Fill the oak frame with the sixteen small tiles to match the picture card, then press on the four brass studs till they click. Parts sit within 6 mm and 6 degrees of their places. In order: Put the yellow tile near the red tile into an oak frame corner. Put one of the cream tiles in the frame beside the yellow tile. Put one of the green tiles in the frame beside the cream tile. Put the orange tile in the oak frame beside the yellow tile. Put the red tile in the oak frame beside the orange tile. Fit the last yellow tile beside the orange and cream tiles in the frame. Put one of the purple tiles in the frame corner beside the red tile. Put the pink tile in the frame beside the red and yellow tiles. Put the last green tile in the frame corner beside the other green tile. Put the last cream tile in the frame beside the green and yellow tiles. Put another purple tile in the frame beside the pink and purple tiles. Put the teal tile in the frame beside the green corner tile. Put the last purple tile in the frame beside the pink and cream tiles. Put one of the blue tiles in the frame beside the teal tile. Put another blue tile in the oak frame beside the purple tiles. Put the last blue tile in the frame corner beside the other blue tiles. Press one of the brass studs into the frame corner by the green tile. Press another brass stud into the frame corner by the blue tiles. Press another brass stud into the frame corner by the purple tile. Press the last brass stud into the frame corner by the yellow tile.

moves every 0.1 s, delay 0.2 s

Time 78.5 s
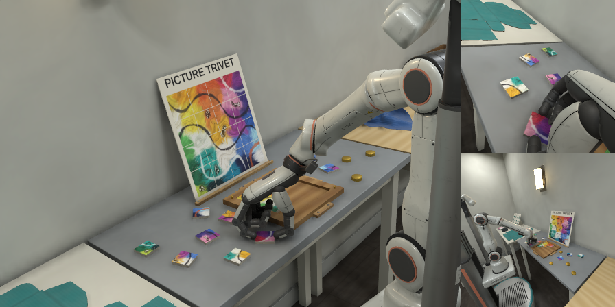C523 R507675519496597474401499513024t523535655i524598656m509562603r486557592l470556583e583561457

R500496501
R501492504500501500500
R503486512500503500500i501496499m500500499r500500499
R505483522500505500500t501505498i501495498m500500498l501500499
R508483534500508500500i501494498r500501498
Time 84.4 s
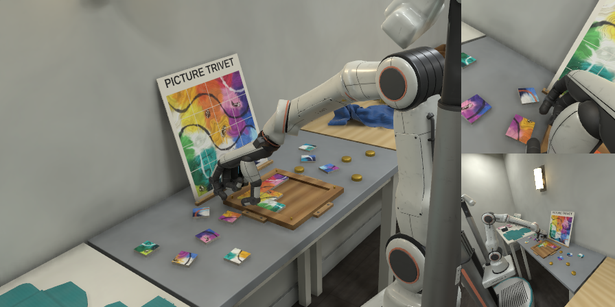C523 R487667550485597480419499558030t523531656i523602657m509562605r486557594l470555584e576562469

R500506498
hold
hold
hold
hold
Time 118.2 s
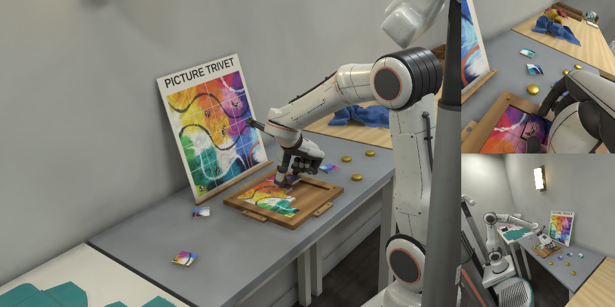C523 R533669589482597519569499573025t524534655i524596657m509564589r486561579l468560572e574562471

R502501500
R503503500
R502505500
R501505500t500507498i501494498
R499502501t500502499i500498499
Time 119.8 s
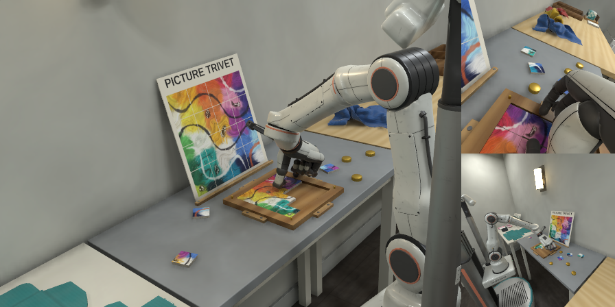C523 R532671590482597519569499573033t523529656i523601657m509564589r486561579l468560572e573563473

R509485526t501503498m500499507r500496504l500499502
R513487537t501504497m500499508r500497509l501497507
R515489545t501504497m500500508r500498506l502495507
R517492549m500500508r500499504l501498507
R517495549m500499507r500500503l500501504
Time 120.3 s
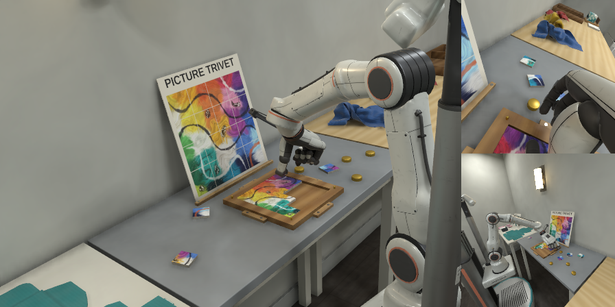C523 R537665604482597518569499573032t523530657i523602657m509563596r486557586l469557577e572565481

R517497551m500499506r500500503l500501504
R517498551r500500503
R517500549r500500503
R518502550r500500503l501499501
R517505550r500500503
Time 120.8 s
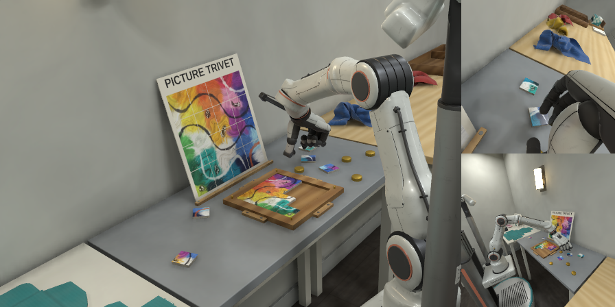C523 R546663631482597517569500573030t523531656i523602657m509562605r486557591l469556584e569573500

R516507547502500500500
R513510540
R510512530
R506512519
R504509509
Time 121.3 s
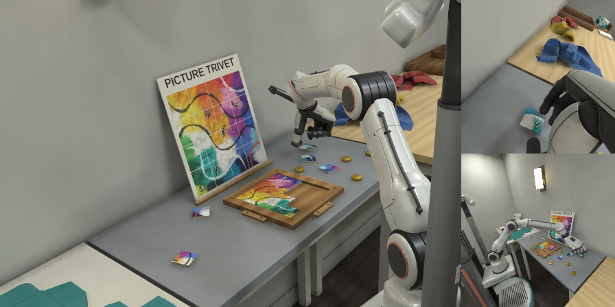C523 R555668655481597516568501573030t523531656i523602657m509562605r486557594l470555584e569587519

R501504502
hold
R499499499
hold
hold
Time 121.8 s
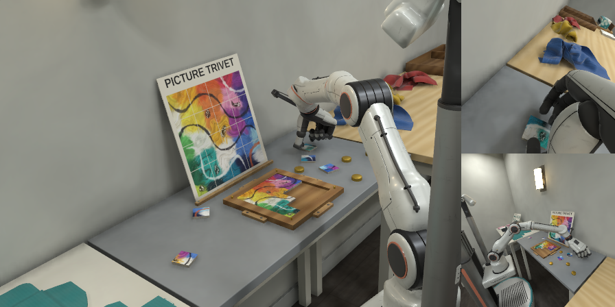C523 R556671659481597518568500573030t523531656i523602657m509562605r486557594l470555584e569589521

hold
hold
hold
R500498498
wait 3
R500503499
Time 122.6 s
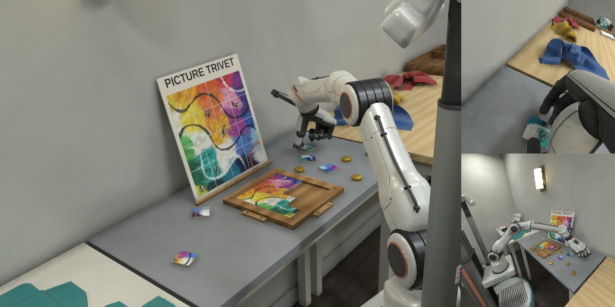C523 R556671659482597518568499573030t523531656i523602657m509562605r486557594l470555584e569589521

R500506499
R501507499
R501505499t500503499i500497500
R500503499t501505499i501495500
R500501499
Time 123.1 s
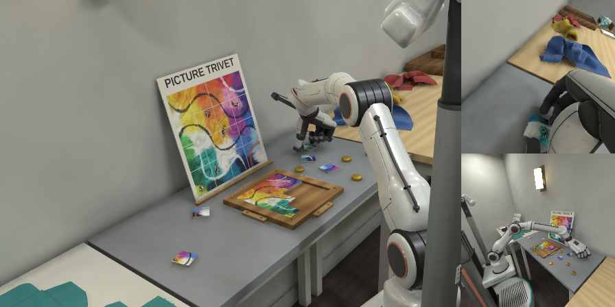C523 R556674659482597518569499573029t523531656i523601657m509562605r486557594l470555584e569589521

Ri501495500
Rt500503499i500497499
Rt500505499i501496498m500500498r500500498l500501498
Ri501496498m500500496r500501496l500501497
Rt500506498r500500496
Ri500495498m500500496r500501496l501500497
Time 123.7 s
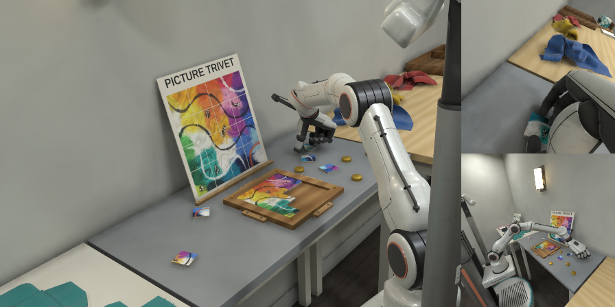C523 R556675659482597518568499573024t524535655i524597657m509562603r486557592l469556583e569590521

R500495497t500507498i500494498m500500497
R499490494500502500500
R497485485500506500500t500508498i501493498m500500498r499501498l500501498
R495485476500510500500i502492497m500500497r499501497l500501498
R494485467500514500500t501509497m500500496r499501497l500501497
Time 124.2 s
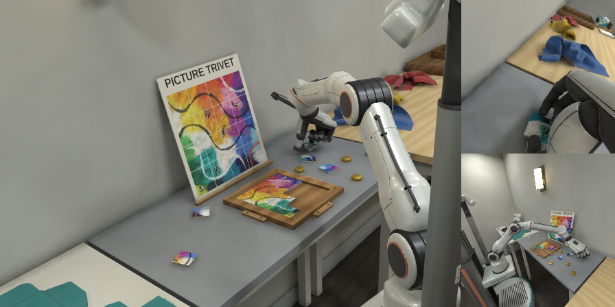C523 R555671655482596519573499569023t524535655i524597657m509562598r486558587l470557579e569587519

R492487460500516500500t501510497i501491497r500501497
R491489457499518499500i501490496
R492491457498518499500t501511496m500500499l501500499
R492494458498518500500i502489496
R492495457499518500500t501512496i502488496m500501499r500500499l501501499
